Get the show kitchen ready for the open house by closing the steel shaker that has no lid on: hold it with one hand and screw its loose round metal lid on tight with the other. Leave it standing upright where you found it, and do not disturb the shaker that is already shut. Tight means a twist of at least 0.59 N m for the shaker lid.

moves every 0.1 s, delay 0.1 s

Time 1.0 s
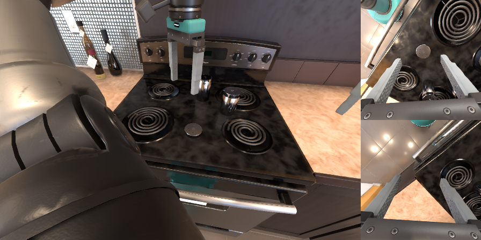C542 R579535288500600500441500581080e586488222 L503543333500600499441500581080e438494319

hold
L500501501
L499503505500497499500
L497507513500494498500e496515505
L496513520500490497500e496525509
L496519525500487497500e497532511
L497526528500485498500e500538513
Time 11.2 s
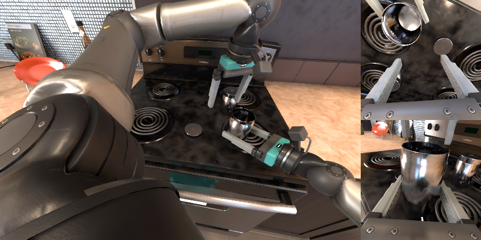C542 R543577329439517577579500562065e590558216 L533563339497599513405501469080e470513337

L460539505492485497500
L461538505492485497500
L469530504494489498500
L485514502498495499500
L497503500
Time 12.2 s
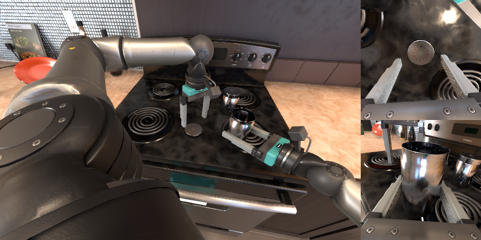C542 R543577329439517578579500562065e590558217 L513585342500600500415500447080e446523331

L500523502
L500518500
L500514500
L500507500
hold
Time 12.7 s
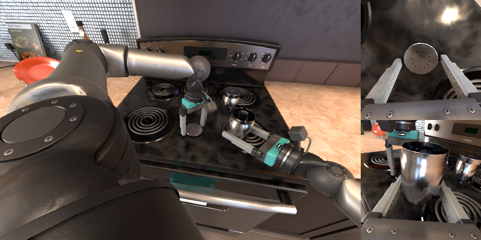C542 R543577329439517578579500562065e590558217 L513596343500600500415500447080e447525332

hold
L500500500500500500474
hold
hold
hold
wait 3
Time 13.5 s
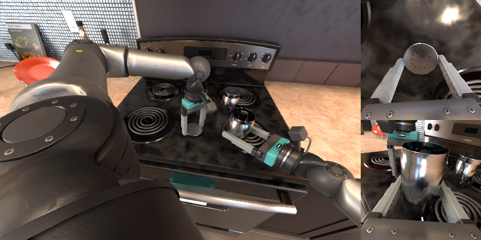C542 R543577329439517578579500562065e590558217 L513596343500600500415500447068e447525332

hold
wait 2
L505480498499499499500
L511460495498497499500
L516453493497496498500
L519455492496496498500
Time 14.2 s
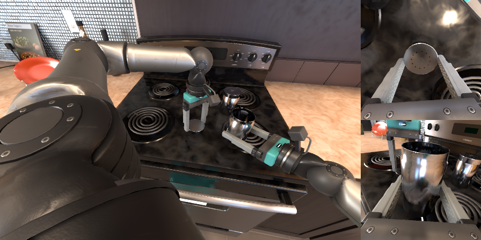C542 R543577329439517578579500562065e590558217 L516587342501600499416501445067e448524332

L521455491495496497500
L521456491495495497500
L520457491496495497500
L522458491496496497500e519483504
L528466489496496497500e524482504
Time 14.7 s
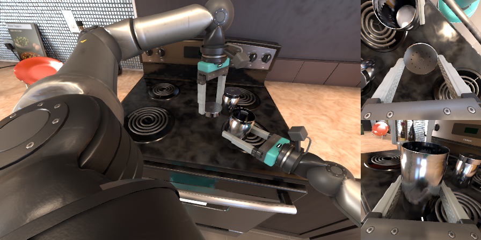C542 R543577329439517578579500562065e590558217 L527563338507599492421500438067e456519335

L531476487496495497500e527488504
L522488491
hold
hold
hold
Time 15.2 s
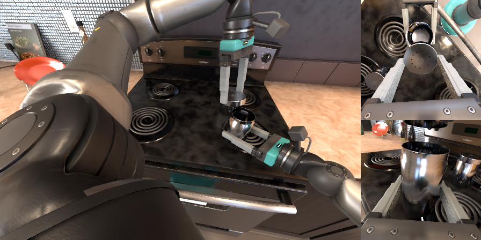C542 R543577329439517577579500562065e590558217 L538552333511599487425500434067e466513337

L510505489
L518511479
L515513481
L508511490
L504508495
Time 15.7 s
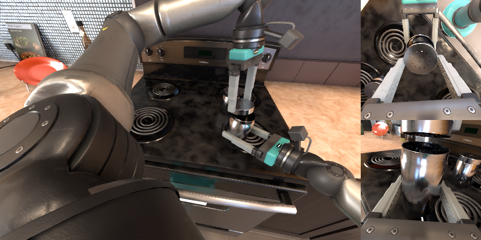C542 R543577329439517578579500562065e590558217 L543556327511599487425500434067e470514337

L505505495
L505503494
L504501495
L502501497503500503500
L501501498507500506500
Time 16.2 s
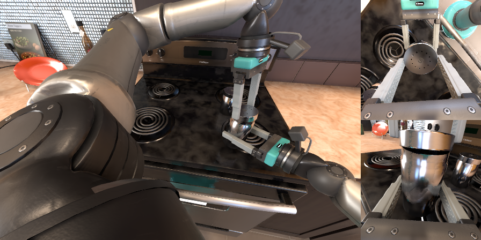C542 R543577328439517578579500562065e590558216 L545558324511599488425500434067e472514338

L501501499508500507500
L500502500508500507500
L498504502
L498504503
L498503502500500501500
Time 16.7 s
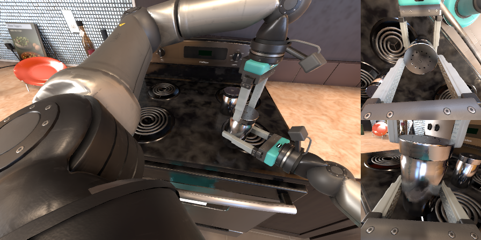C542 R542577329439517578579500562065e590558217 L545560324501600500425500434067e479512337

L499501501
hold
hold
hold
hold
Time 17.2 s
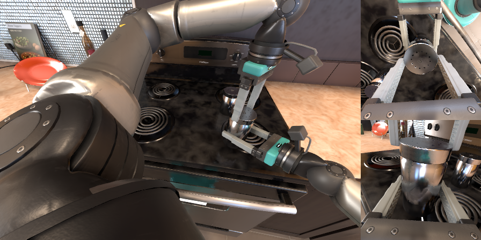C542 R542577329439517577579500562064e590558217 L545560325500600500425500434067e479512337

L500500500500523500500
L500500500500546500500e500499500
L500500500501555500500
L500500500501556500500
L500501500501556500500
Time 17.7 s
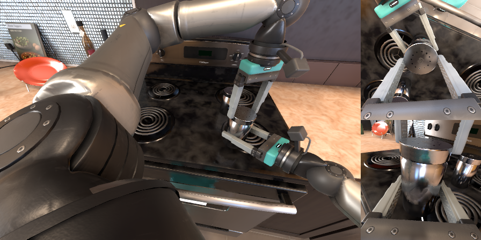C542 R542577329439517578579499562064e590558217 L545561325500600500402500481067e479512337

L500500501500556500500
R501499500499500501500 L499500500501556500500e500501500
L499500500501556500500
L499500500501556500500
L499501500501556500500
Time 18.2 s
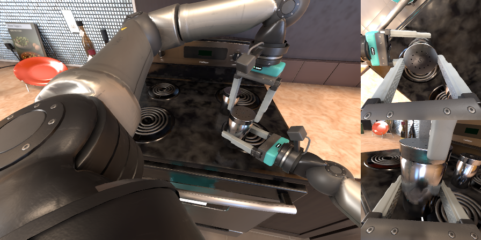C542 R542577329439517577579499562064e591557217 L546561325500600499443501582067e480515338

L499501500501556500500e500500500
L499500500502556500500
L499500500502556500500
L499501501502556500500
R501500499 L498501501502555500500
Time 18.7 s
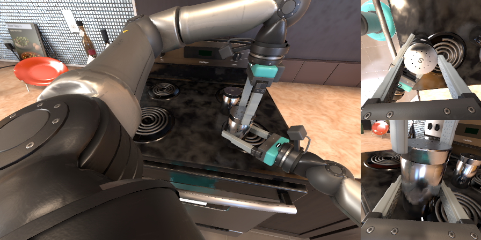C542 R542577329439518578579499562064e590557217 L546561324500600499532501595067e480515338

L498500501502556500500e500500500
L498500502502556500500
L499500502502556500500
L499500502502556499500
L499500502501556499500e499500500
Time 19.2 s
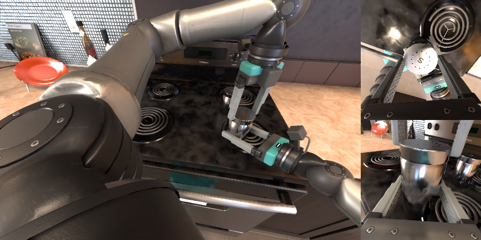C542 R542577329439518578579500562064e590557217 L545561324500600499598500521067e480517338

L499500502501556500500
L499500502502556500500
L499500502502556500500
L499500501501556500500
L499500501501551500500e499499500
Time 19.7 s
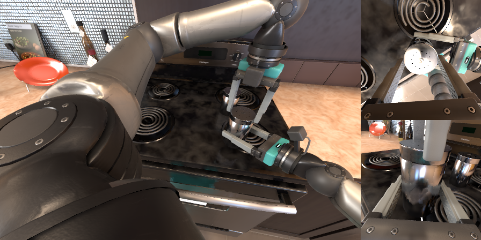C542 R543577329441517579580500559064e591558216 L545561324500600499569499428067e480518338

L500500500501542500500
L501499498500526500500
hold
L500499500500506500500
hold
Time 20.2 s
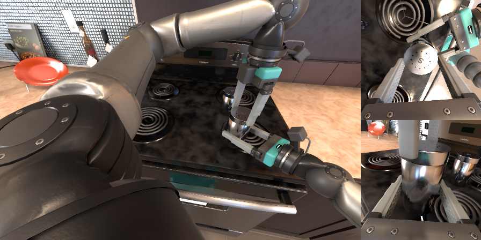C542 R543577329442517580581500559065e591557216 L545562325500600500522500402067e480518338

hold
L500500499500504500513
hold
hold
hold
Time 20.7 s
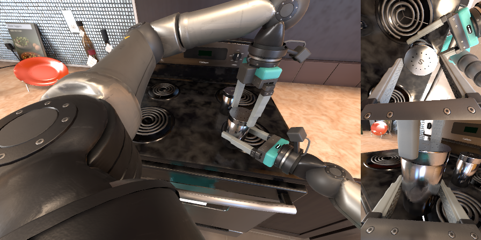C542 R542577328439517578579500562064e591558216 L545561324500600500520500402079e481518338

L500500501500501498500
L500500501501500493500
L501500501502500487500
L501500500503500483500
L501500500503500484474
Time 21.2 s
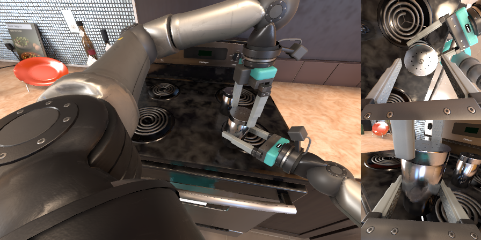C542 R542577329439517577579500562064e590558217 L545561325513599502518500402080e471520338

L500500500502500490500
hold
L501500500
hold
hold
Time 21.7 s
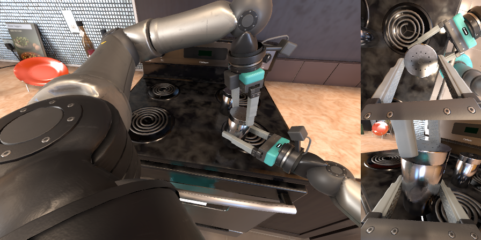C542 R543577329439517577579500562064e590558217 L545561325525597505518500402067e466521337

R500500500500500500515
hold
R500500500
hold
R502499498
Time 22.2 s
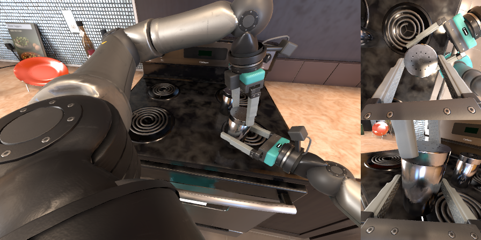C542 R542577329439517577579500562079e590558217 L546562325525597505518500402067e467521338

R511495486
R521491473 L498499504500498500500
R527489466 L491500522500488500500
R526488466 L483501543500477500500
R525488468 L478501553500471500500
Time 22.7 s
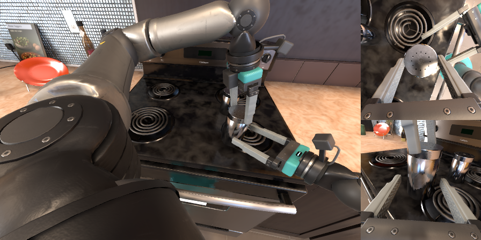C542 R552573317439517578579500562079e596555202 L543562331524597508530500405067e462521337

R523489470 L477501553500471500500
R515494480 L477501553500471500500
L478501552500471500500
L481501554500470500500
R500500501 L485501555501470500500
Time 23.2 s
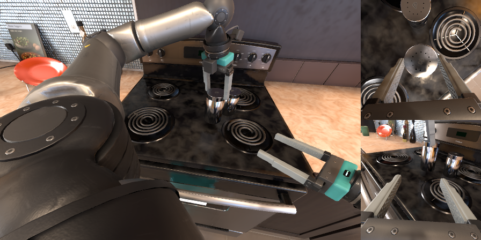C542 R560570307439518577579500562079e597553194 L532562357518597518572500430067e457522335

L492500555501470500500e518497504
L498500556500471500500e527494505
L503499555500472500500
L506499550501474500500
L507504543501477500500
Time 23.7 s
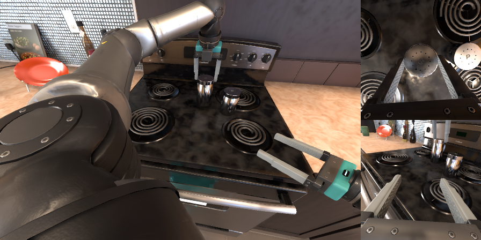C542 R559570307439517577579500562079e597553194 L528563387505597524598500479067e468521338

L506511537501481500500
L504515522501488500500
L502515508
L501509501
L501503500
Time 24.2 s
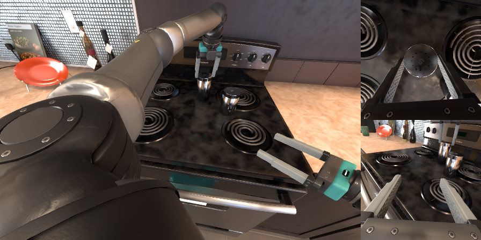C542 R559570307439517577579500562079e597553194 L529570403498597525600500508067e485521338

hold
hold
hold
L500500500500500500513
hold
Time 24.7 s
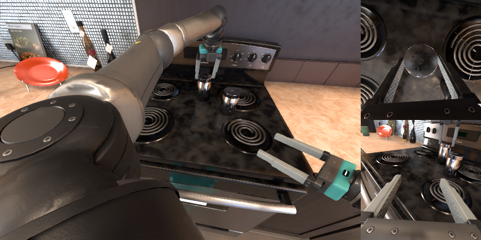C542 R560570307439517577579500562079e597553194 L530570403498597526600500507067e486521338

hold
L500500500
L500499500
L500489500
L500476499
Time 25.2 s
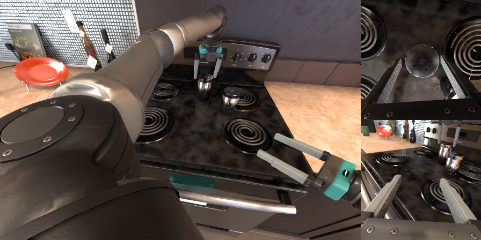C542 R559570307439517577579500562079e597553194 L529569403498597526600501508080e486521338

L496477488
L491488474
L485496466
L483498460
L483497456
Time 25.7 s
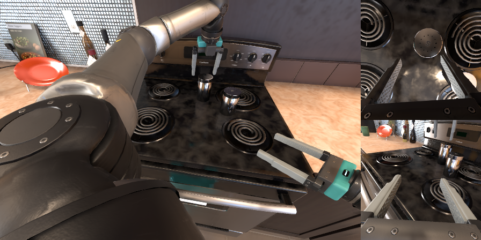C542 R559570307439517577579500562079e597553194 L525561392498596526600500507080e475520338

L482497454
L484498460
L491499478
L498500493
hold
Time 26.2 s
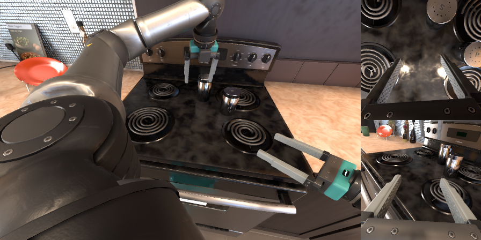C542 R559570307439517577579500562079e597553194 L518560374498596526600500508080e458522336

hold
hold
hold
hold
hold
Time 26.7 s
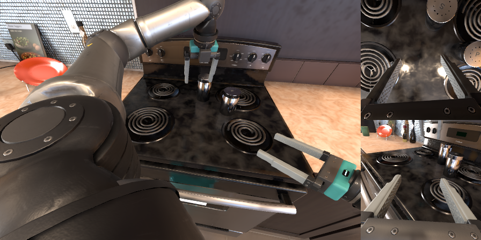C542 R559570307439517577579500562079e597553194 L518560374498597526600500508080e458522336

hold
hold
hold
hold
hold
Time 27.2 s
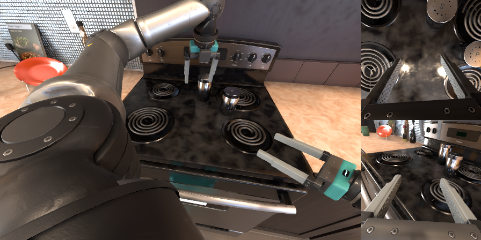C542 R559570307439517577579500562079e597553194 L518560374498597526600500508080e458522336

done
